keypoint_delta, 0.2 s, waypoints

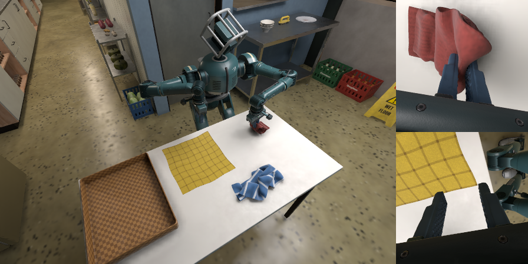R -18 739 812, -1 100 2, -37 -2 93, 42. L 332 840 847, 18 98 12, -82 22 -53, 11. Base. Camera 1700, -3 72 69, 100 4 0

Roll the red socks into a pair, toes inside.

R500500500 L541481524479501488471510485
